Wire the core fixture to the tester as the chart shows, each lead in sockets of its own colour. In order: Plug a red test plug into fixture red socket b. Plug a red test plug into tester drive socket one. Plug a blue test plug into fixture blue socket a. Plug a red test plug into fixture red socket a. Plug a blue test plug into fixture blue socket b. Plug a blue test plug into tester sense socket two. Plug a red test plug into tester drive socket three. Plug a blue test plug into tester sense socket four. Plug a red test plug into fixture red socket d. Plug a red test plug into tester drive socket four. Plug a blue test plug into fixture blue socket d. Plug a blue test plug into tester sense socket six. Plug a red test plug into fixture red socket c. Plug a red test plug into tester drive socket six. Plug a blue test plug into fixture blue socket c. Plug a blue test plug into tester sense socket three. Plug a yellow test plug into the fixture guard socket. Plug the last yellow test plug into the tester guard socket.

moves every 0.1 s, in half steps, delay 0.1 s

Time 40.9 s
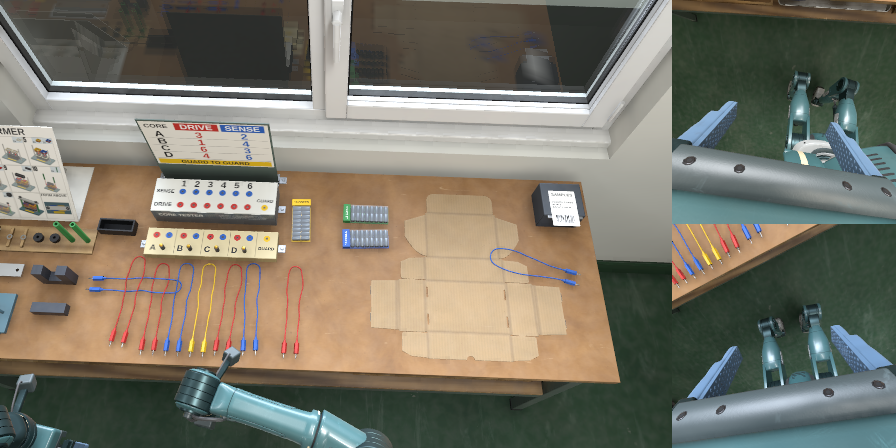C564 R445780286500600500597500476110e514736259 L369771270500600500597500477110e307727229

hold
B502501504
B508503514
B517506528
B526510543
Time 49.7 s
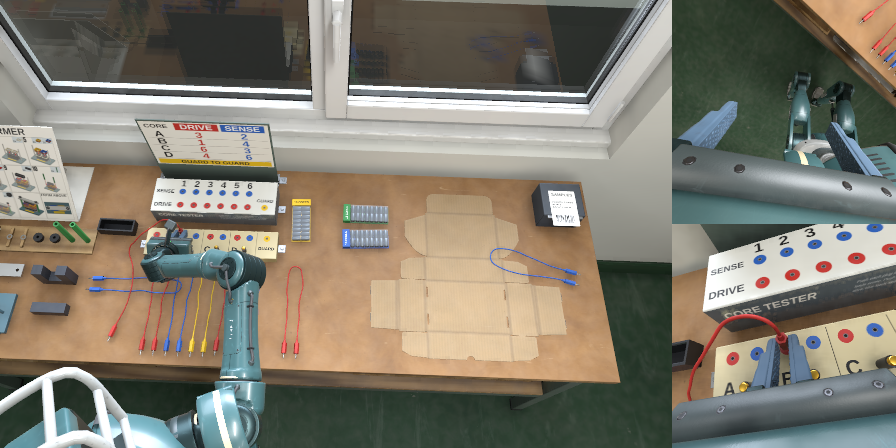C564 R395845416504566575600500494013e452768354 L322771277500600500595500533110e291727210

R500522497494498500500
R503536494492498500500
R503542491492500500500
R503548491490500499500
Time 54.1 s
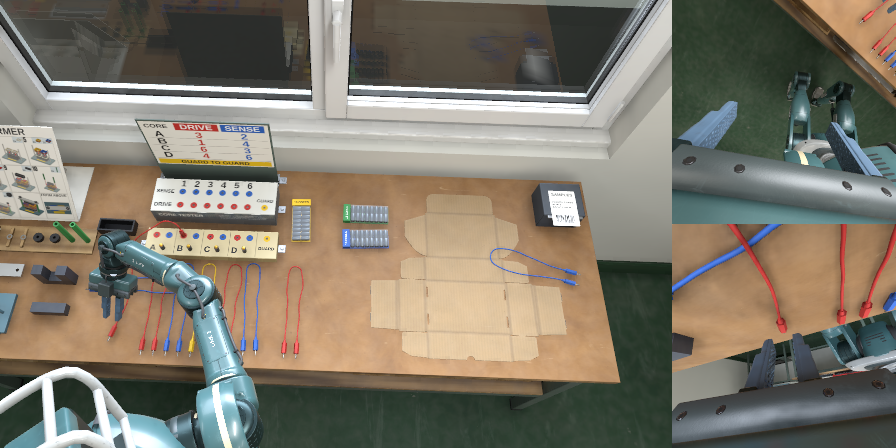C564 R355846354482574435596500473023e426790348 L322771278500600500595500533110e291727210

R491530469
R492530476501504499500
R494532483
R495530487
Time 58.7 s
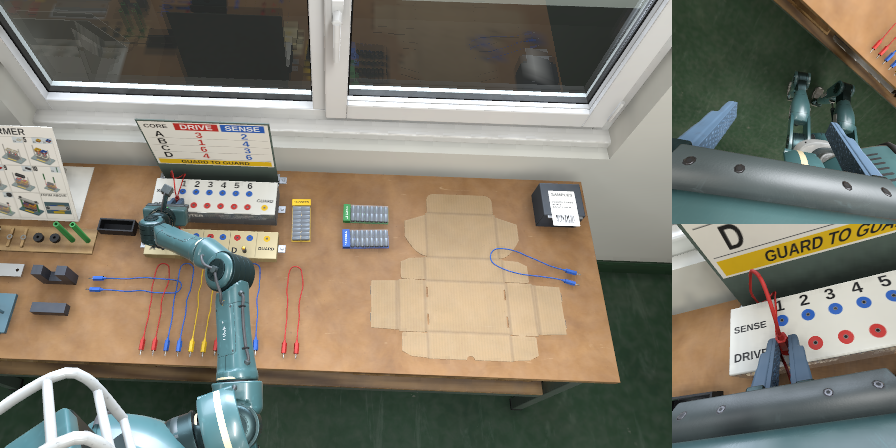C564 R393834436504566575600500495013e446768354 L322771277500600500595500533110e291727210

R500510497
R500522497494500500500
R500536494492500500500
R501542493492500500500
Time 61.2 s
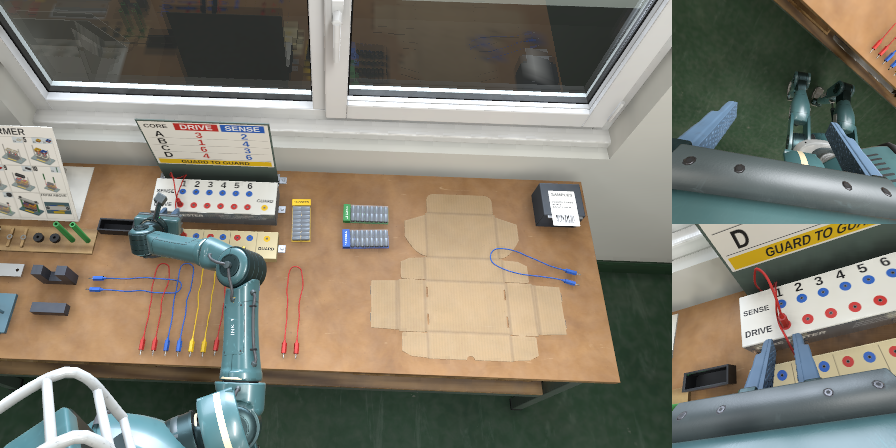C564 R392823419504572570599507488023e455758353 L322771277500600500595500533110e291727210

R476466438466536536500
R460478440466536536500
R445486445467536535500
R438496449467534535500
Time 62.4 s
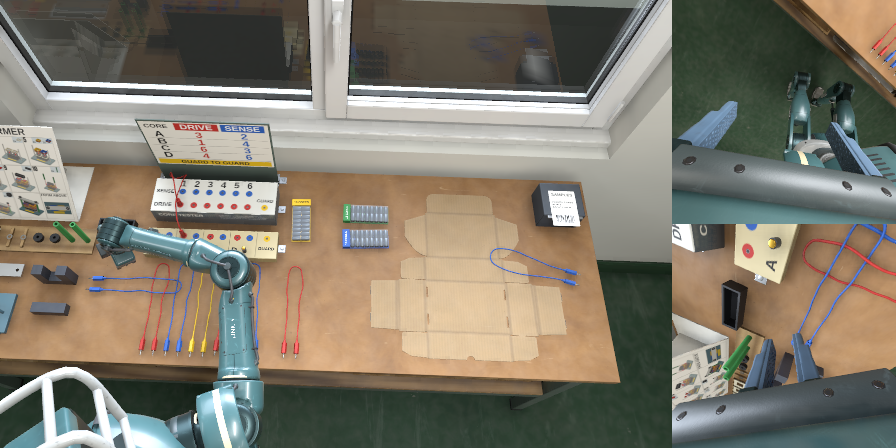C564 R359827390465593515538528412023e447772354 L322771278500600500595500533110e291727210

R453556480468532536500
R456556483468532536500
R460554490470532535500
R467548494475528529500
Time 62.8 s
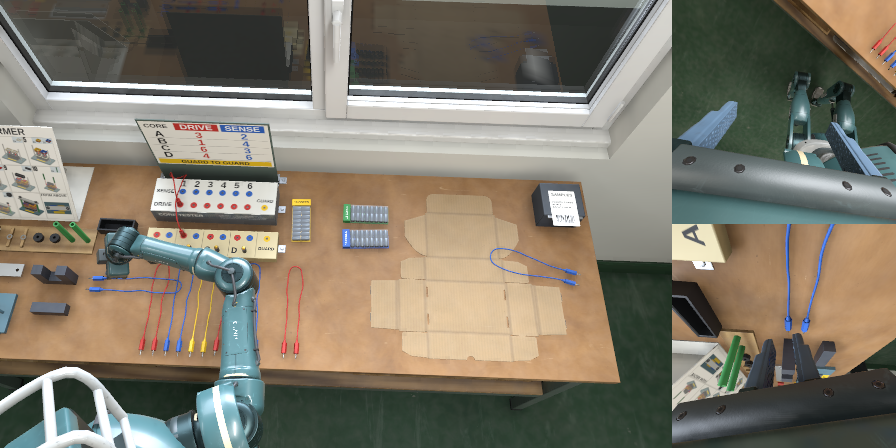C564 R350837386447585506513515402023e448781354 L322771278500600500595500533110e291727210

R474538498481520523500
R484524499488514516500
R494512500
hold
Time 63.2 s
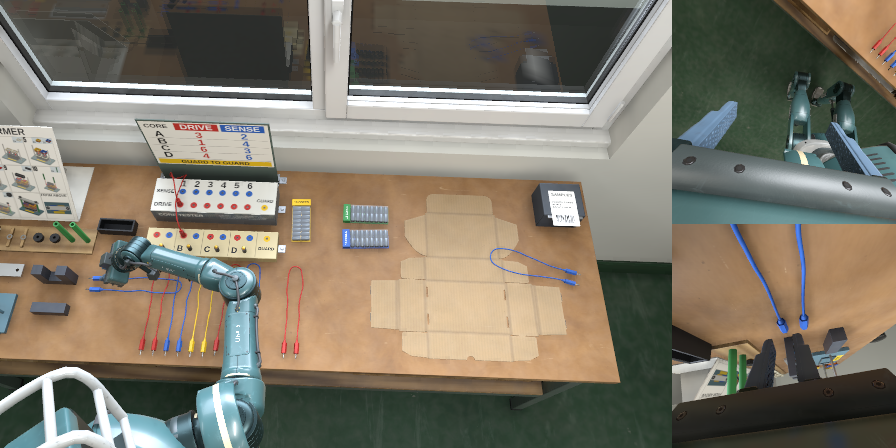C564 R344846385433575504494500400023e448792352 L322771278500600500595500533110e291727210

hold
R483510500500494500500
R466522504500492500500
R463530501500492500500
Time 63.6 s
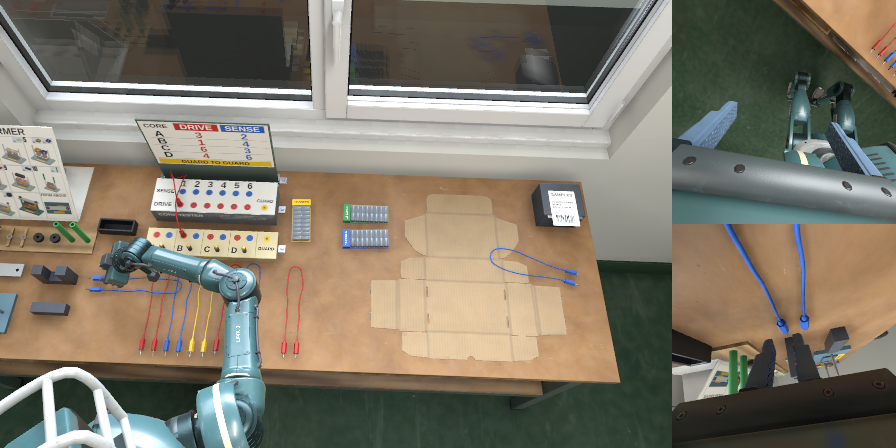C564 R343847385433574503496500400023e447792352 L322771277500600500595500533110e291727210

R473530502500496500500
R480530501
R486530500
R492520500500500500500
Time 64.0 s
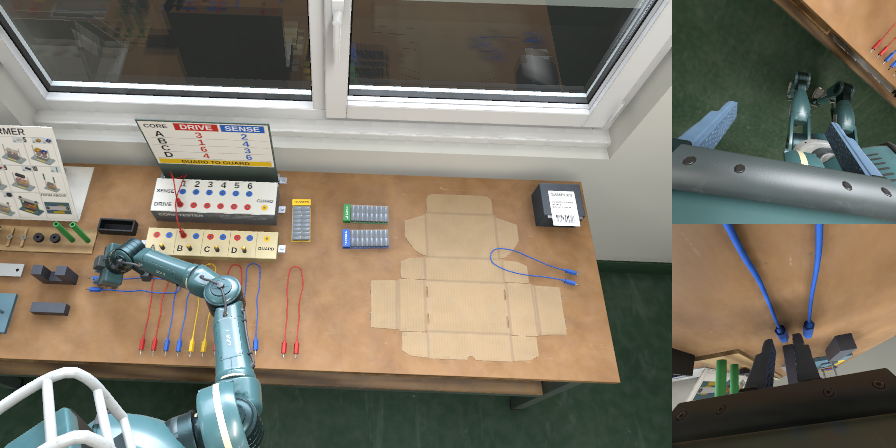C564 R337854386433574500500500400023e436798349 L322771278500600500595500533110e291727210

hold
hold
hold
R500502500500500500477
hold
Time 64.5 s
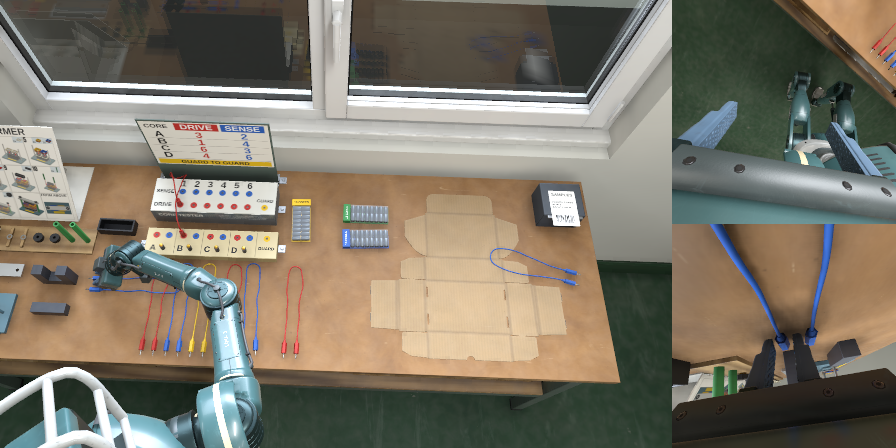C564 R336855386433574500499500400023e436798349 L322771277500600500595500533110e291727210

hold
hold
R503498500504496496500
R508490500511490488500
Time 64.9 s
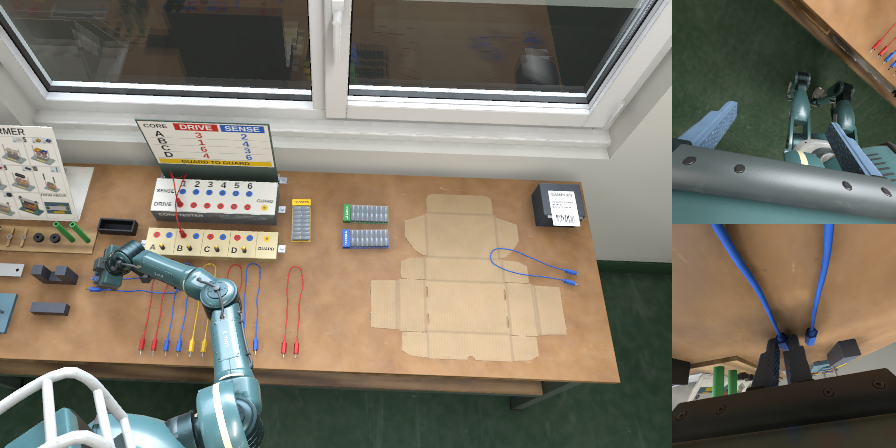C564 R336855386433574500500500400013e436798349 L322771277500600500595500533110e291727210

R516478501519482480500
R521466504525474474500
R528460505530470468500
R533458506533466465500
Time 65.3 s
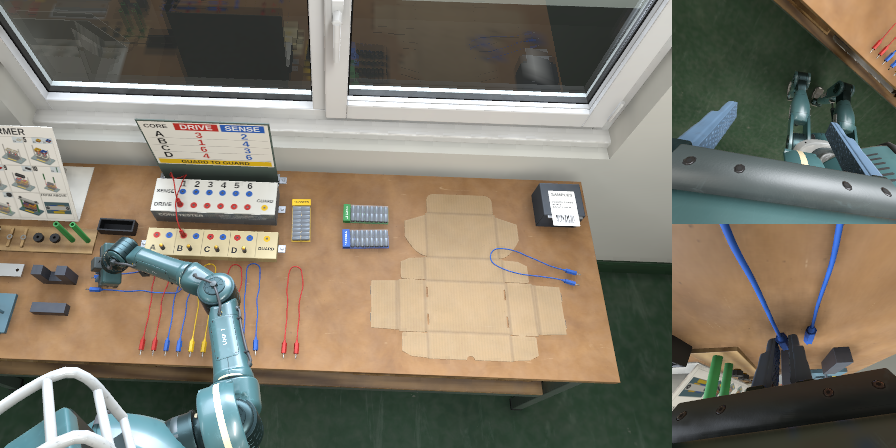C564 R339851386443582502512511401013e435792350 L322771277500600500595500533110e291727210

R537460510532466464500
R540462513532466464500
R543466516534466464500
R546468521534466464500
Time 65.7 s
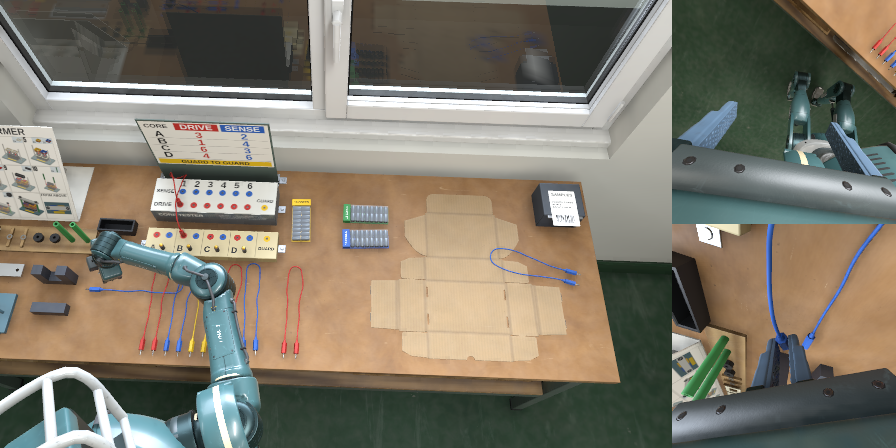C564 R348842388467593514544528415013e434777352 L322771278500600500595500533110e291727210

R549470524534466464500
R549474527534466464500
R550478528534466464500
R549482530533466465500
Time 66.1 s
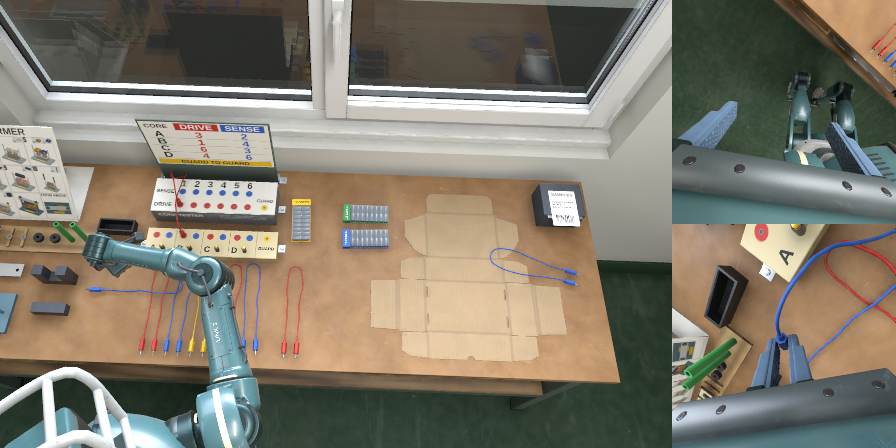C564 R357836393484594529568532435013e435771352 L322771278500600500595500533110e291727210

R550484531533468465500
R549486533534468464500
R549486533534466464500e513468498
R549486533534466464500e516470498
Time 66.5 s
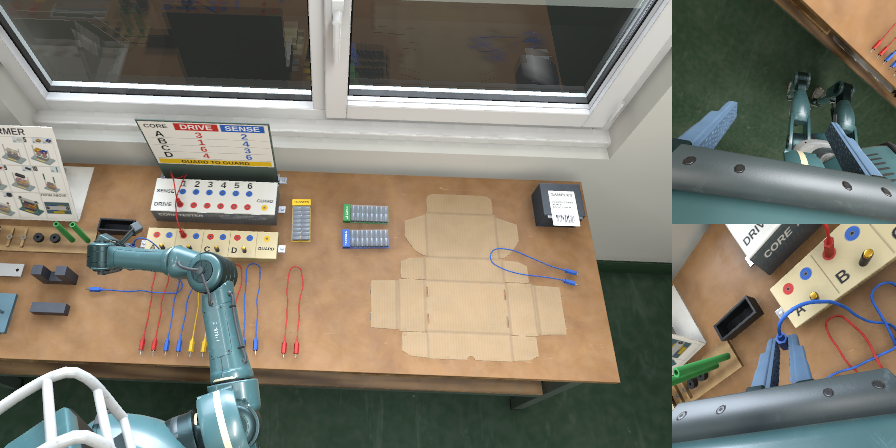C564 R367833399498587550589524461013e437764352 L322771278500600500595500533110e291727210

R548486534533466465500e516472498
R543488533532468467500
R542500537525476474500
R544522544514488485500
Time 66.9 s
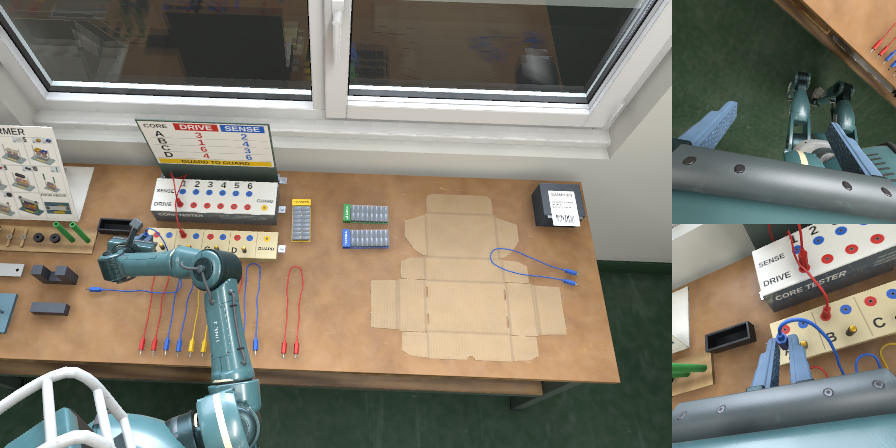C564 R378830407503570571600504492013e442758352 L322771277500600500595500533110e291727210

R537544546e519536509
R521554539e513552510
R506546525500500500500e502550507
R500522511e501522501
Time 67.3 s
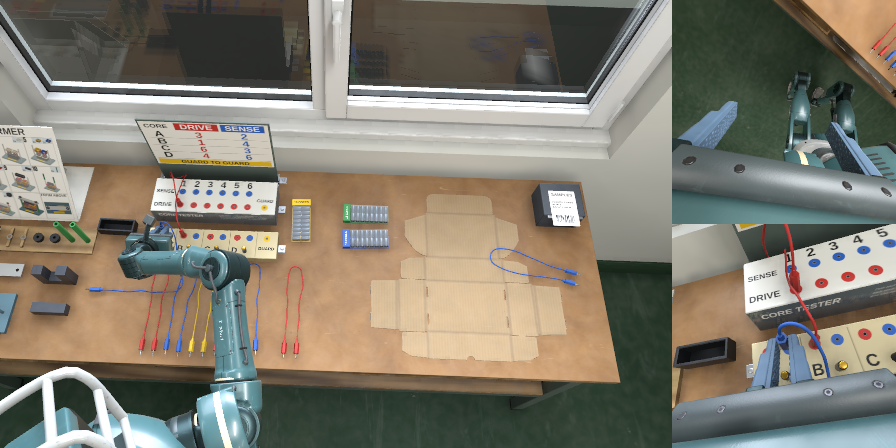C564 R384839416504567574600500495013e444767354 L322771278500600500595500533110e291727210

hold
hold
hold
R500512500
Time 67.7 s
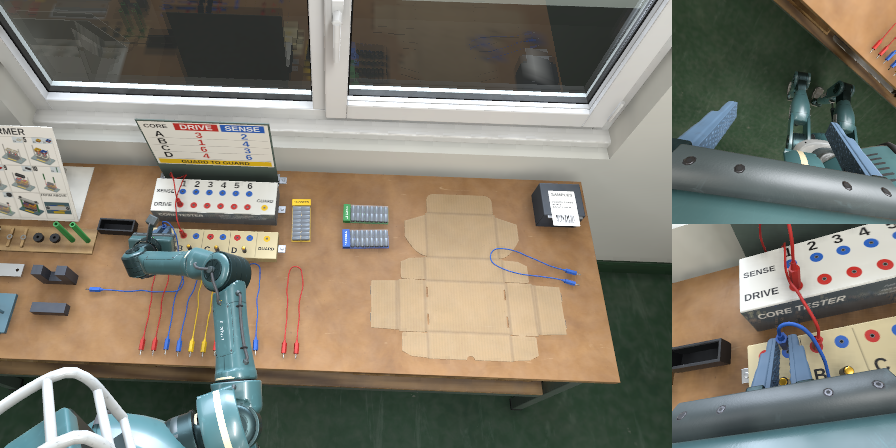C564 R384840417504567574600500495013e444767354 L322771277500600500595500533110e291727210

R499524499
R499530499
R499528499
R501532496497498500500
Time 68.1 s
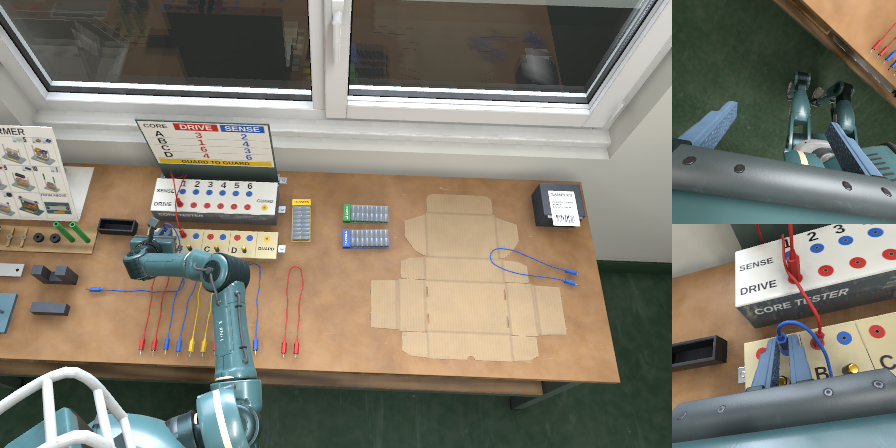C564 R384845417504567574600500495013e442771354 L322771278500600500595500533110e291727210

R503538494493498499500
R503542491490500499500
R503548491490500499500
R504546490
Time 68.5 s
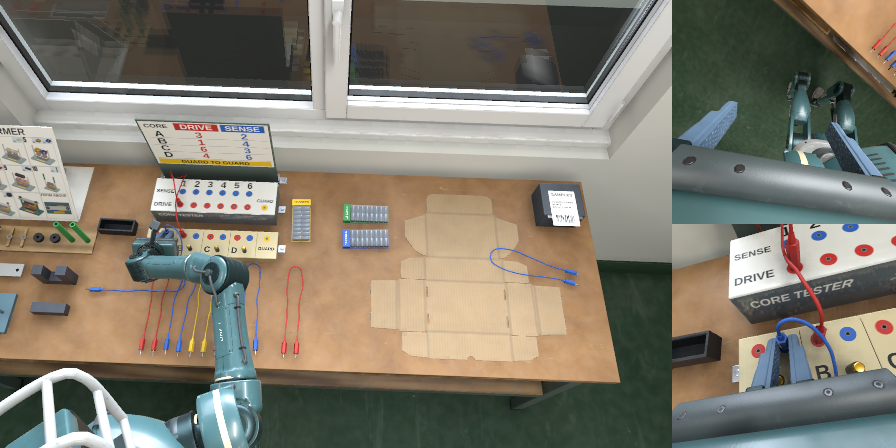C564 R384848417504567574600499495013e442772354 L322771277500600500595500533110e291727210

R503544491
R503530494490500499500
R500516497494500500500
R500508497
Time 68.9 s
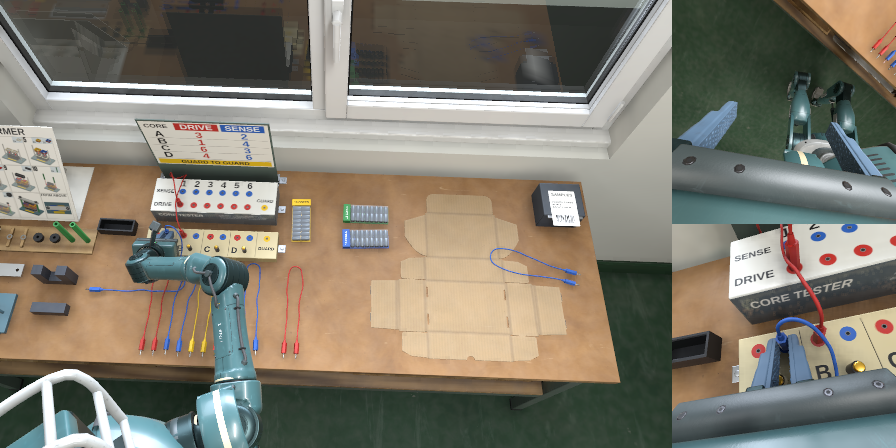C564 R384848417504566575600500495013e442773354 L322771277500600500595500533110e291727210

R500504500497500500500
hold
hold
R500504500499500501510
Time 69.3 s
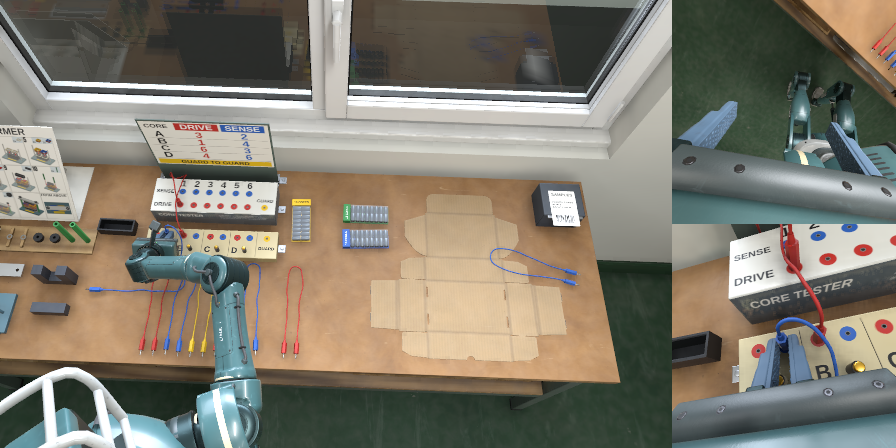C564 R384848417504567574600500495013e442772354 L322771277500600500595500533110e291727210

hold
hold
hold
R500494494
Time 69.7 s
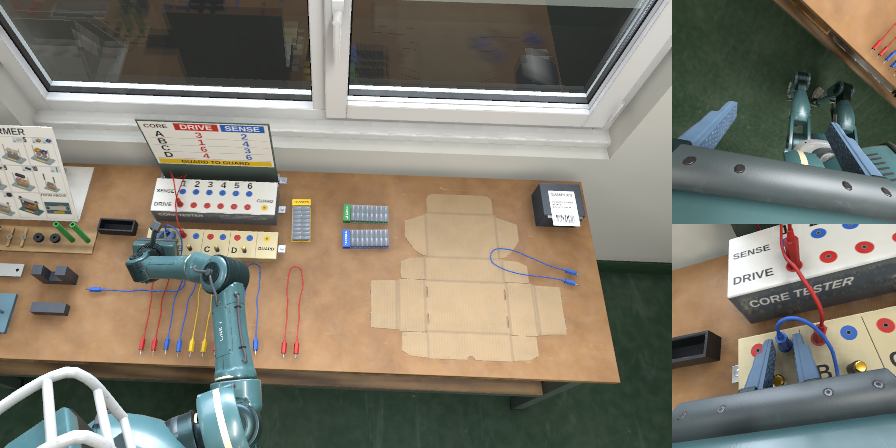C564 R384848417504567574600500495023e442772354 L322771277500600500595500533110e291727210

R498478476
R497460456497500500500
R498452441483500500500
R498454432463500501500
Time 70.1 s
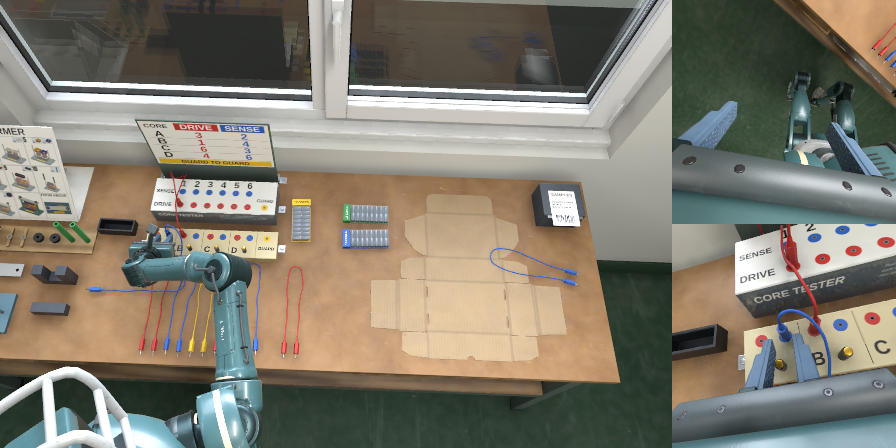C564 R384843410503569573600500495023e444769354 L322771278500600500595500533110e291727210

R498466424449500501500
R499480414442500503500
R500492407439502503500
R500500407438502505500
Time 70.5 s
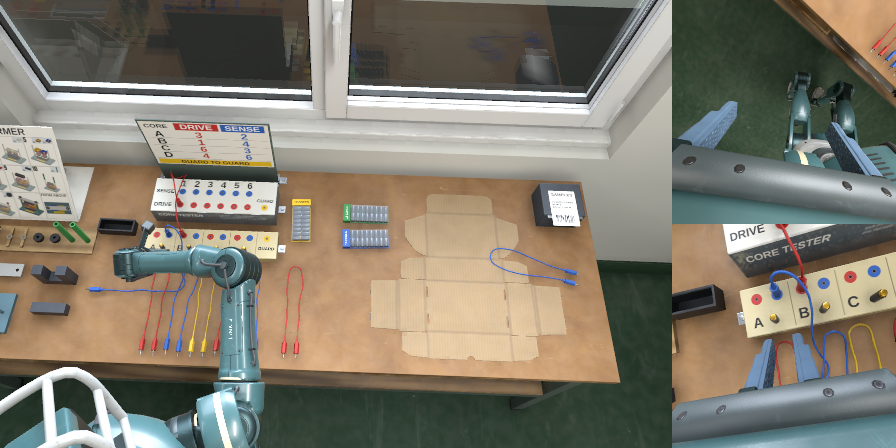C564 R384836394502590544600500495023e450761353 L322771277500600500595500533110e291727210

R499504405438500505500
R502504405436500503500
R502506402436500503500
R502508405438502505500
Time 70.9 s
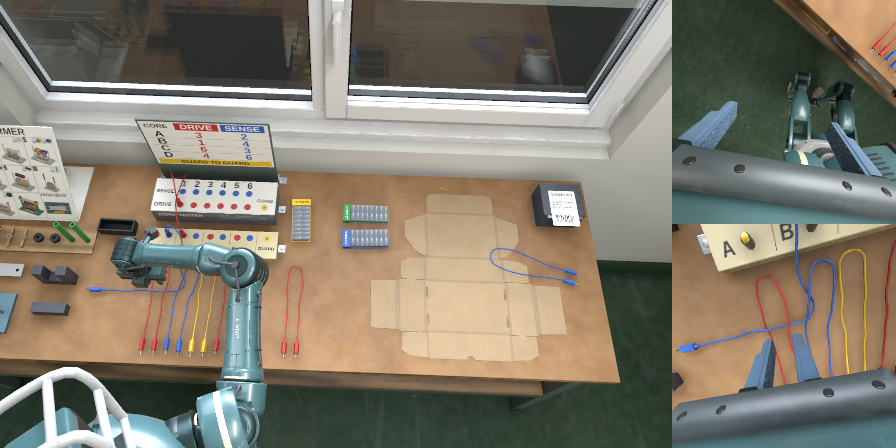C564 R384837371499600495600501494023e455766354 L322771277500600500595500533110e291727210

R500514407439502503500
R499518411439500503500e500548503
R499526419442500503500e494552500
R500532434446502504500e493556499
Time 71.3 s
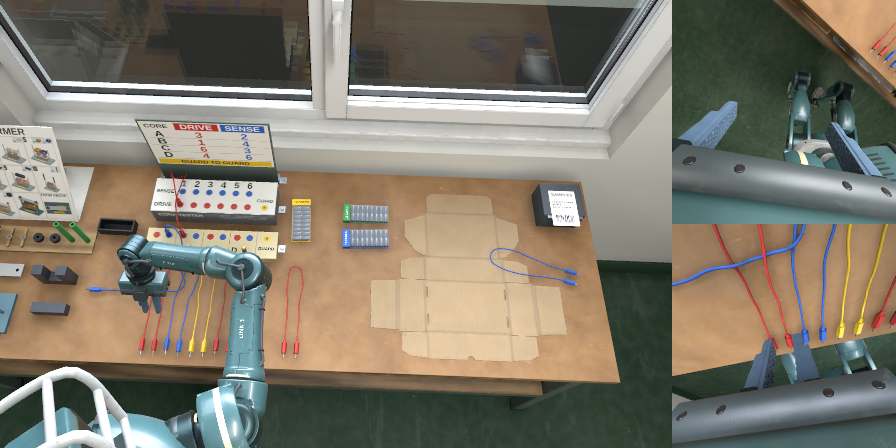C564 R384840352497588453600500493023e455776355 L322771278500600500595500533110e291727210

R499534452456502503500
R499528469468500502500
R498516484482500502500
hold
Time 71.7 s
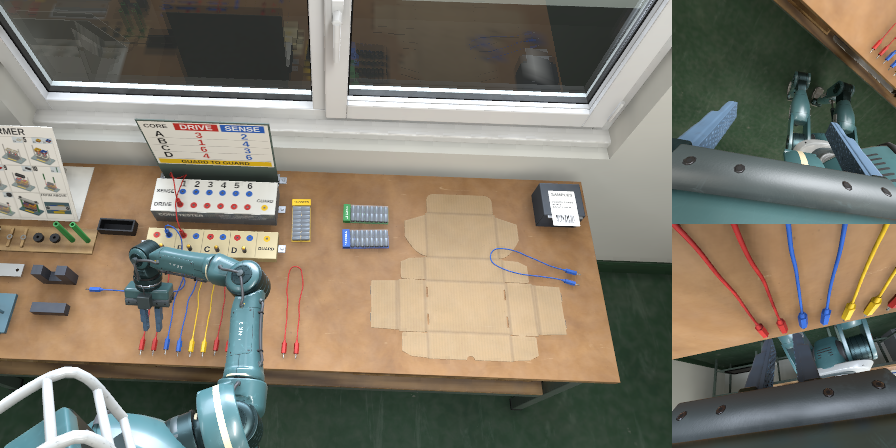C564 R383846345495575434600500492023e453784354 L322771278500600500595500533110e291727210

hold
R500500500
R500502497
R498512484501498499500
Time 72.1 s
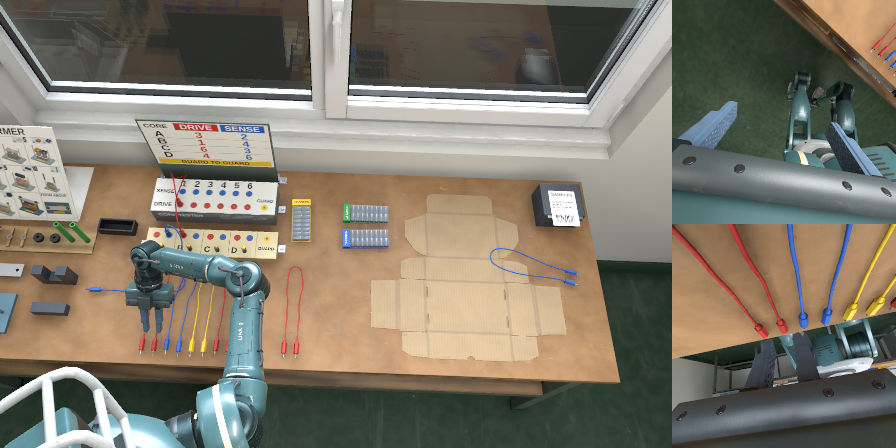C564 R383846345494574433600500492023e453785354 L322771278500600500595500533110e291727210

R496524469501496499500
R496530466
R498530473500498500500
R498530482
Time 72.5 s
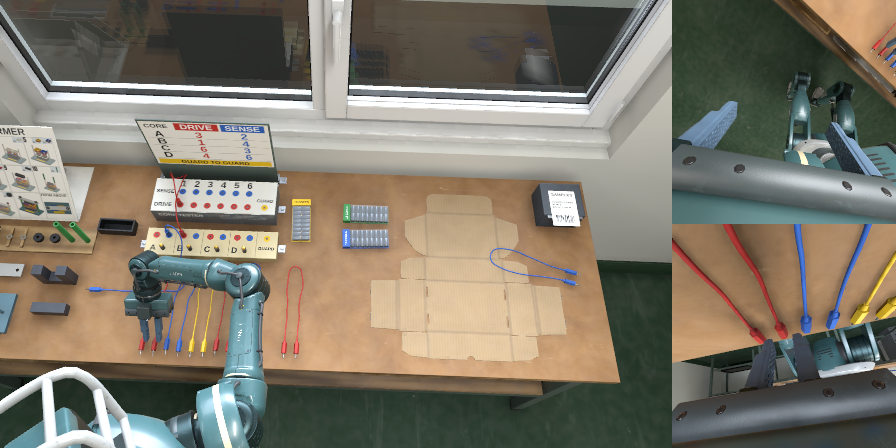C564 R383851339496575433600500494023e453787354 L322771277500600500595500533110e291727210

R500530486
R500520492
R500508497
hold
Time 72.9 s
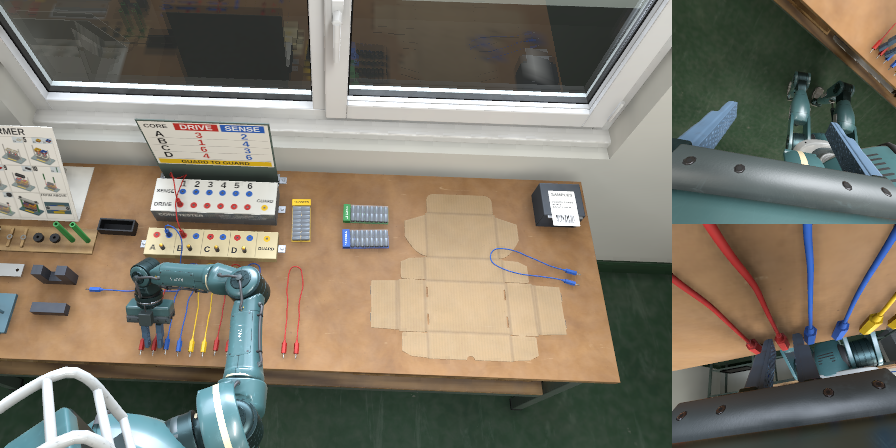C564 R383855337496574433600500494023e452790353 L322771277500600500595500533110e291727210

hold
R500506497500500500477
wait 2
R499506499
hold
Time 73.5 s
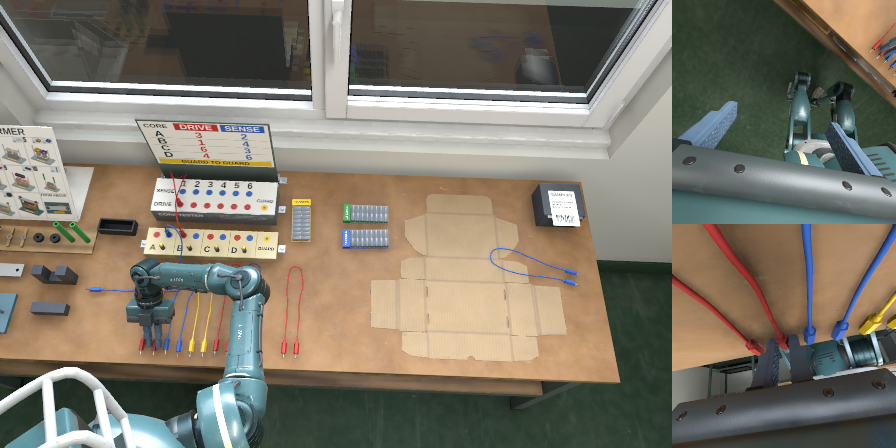C564 R383855337497574433600500495013e452790353 L322771277500600500595500533110e291727210

hold
R500496503507498501500
R499480510520494505500
R501458523533490509500
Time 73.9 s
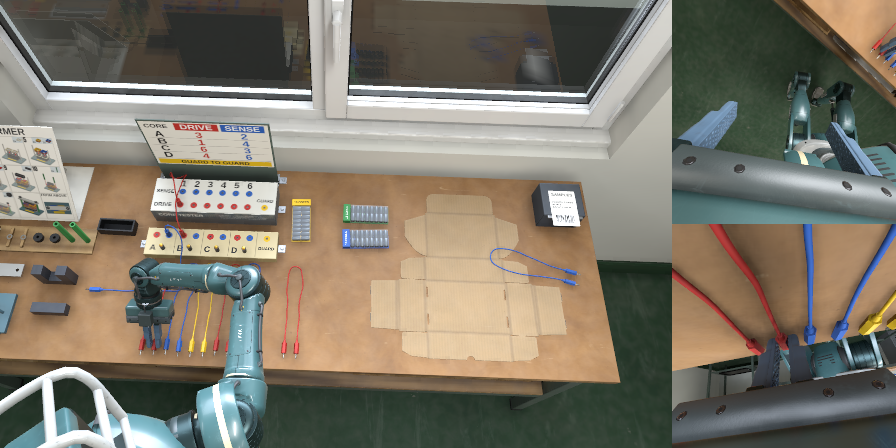C564 R383854338497578438600501497013e453787353 L322771278500600500595500533110e291727210

R500440535544486511500
R499436554551484513500
R495440569556482514500e518426501
R492450584557482515500e516434498
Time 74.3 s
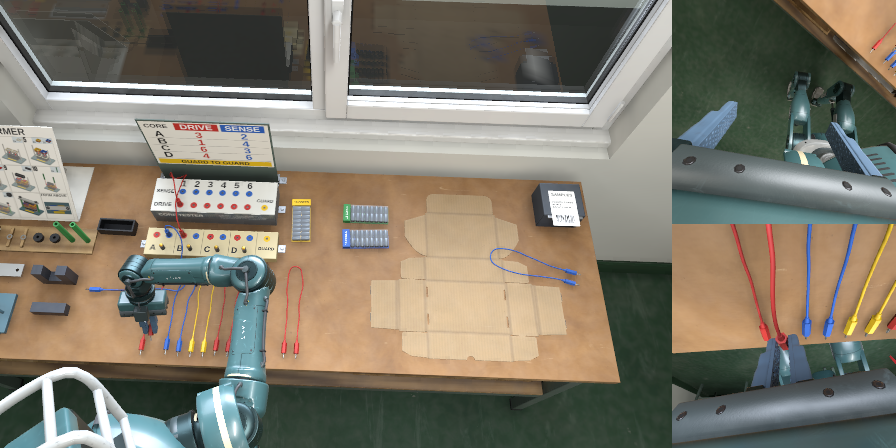C564 R382843346495593464599509508013e457777354 L322771277500600500595500533110e291727210

R493462592557482515500
R491474599556482514500
R490482604557482513500
R489484605558482514500
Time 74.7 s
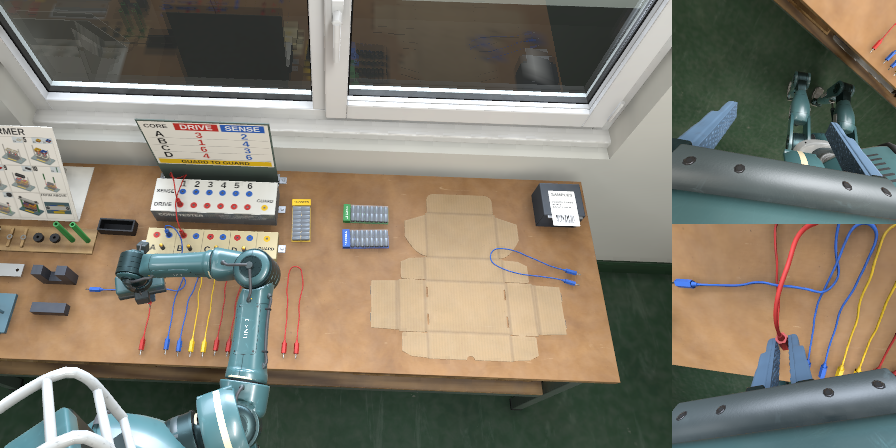C564 R381835366486599503596512526013e460766354 L322771278500600500595500533110e291727210

R487484604558482517500
R487482604558482517500
R487482601557482515500e513500498
R489482599557484515500
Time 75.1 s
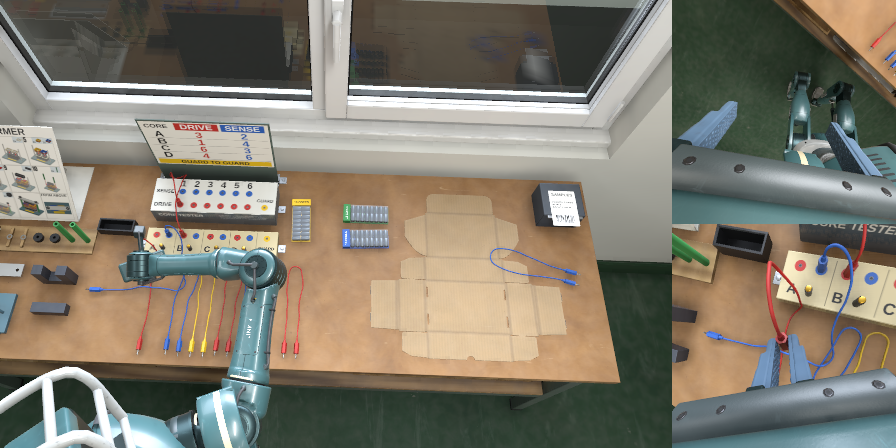C564 R378831391471585545589507545013e464764353 L322771278500600500595500533110e291727210

R488484594553484514500
R490500587540488510500
R495522584
R498544572
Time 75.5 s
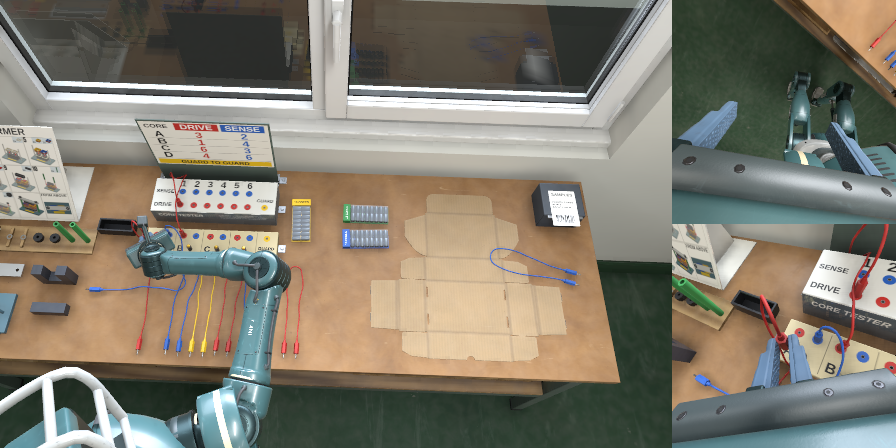C564 R376830407461567563585499553013e466768353 L322771277500600500595500533110e291727210

R500556555
R501550531
R502526513
hold
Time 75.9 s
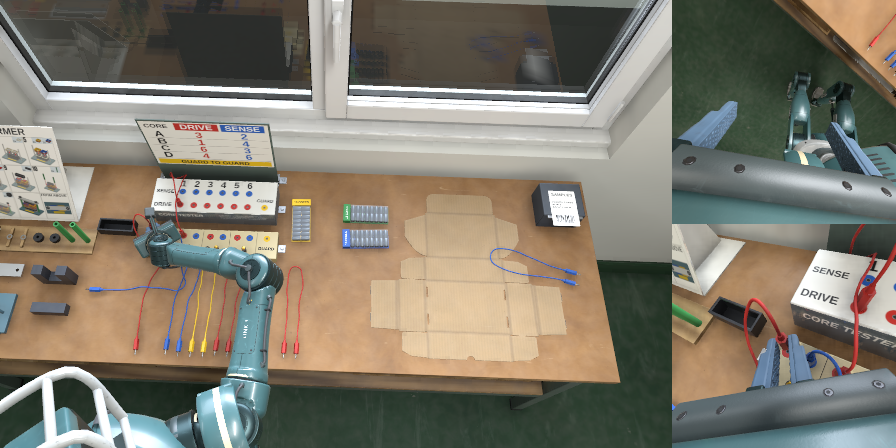C564 R376840417461567563585499553013e461775354 L322771278500600500595500533110e291727210

R500500500
hold
hold
R499514499501500501500
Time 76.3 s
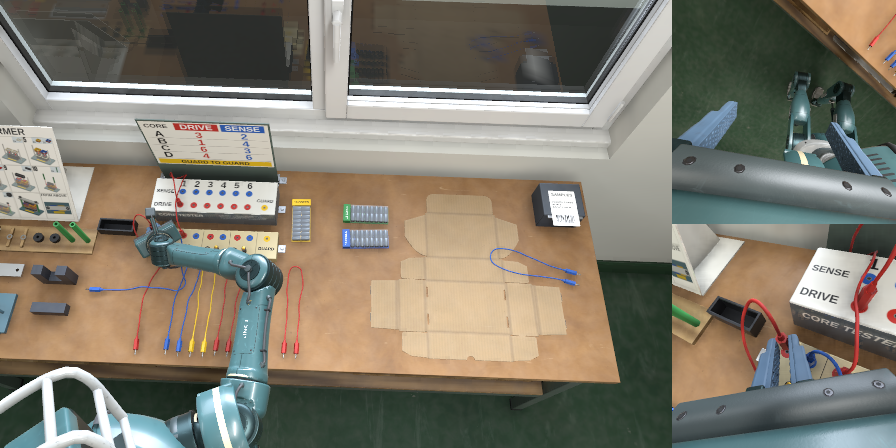C564 R376840417461567563585499553013e461775354 L322771278500600500595500533110e291727210

R496526499
R496532499
R499526499
R500518497
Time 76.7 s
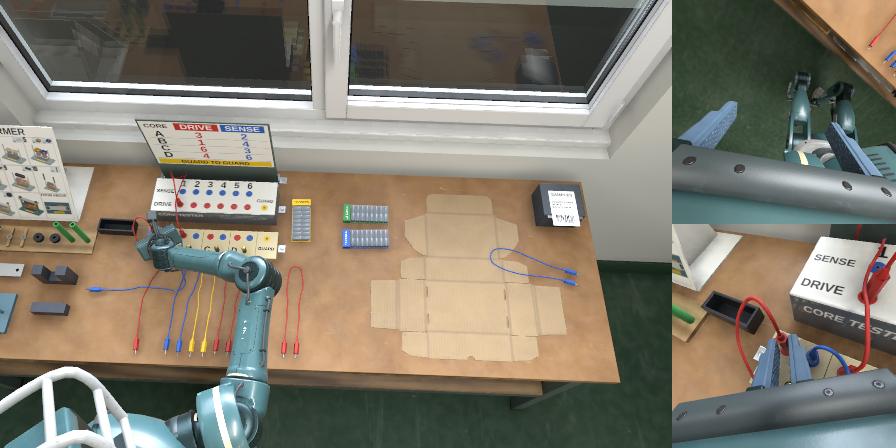C564 R375845417461566564585499553013e460779354 L322771277500600500595500533110e291727210

hold
hold
hold
R501520499494500497500
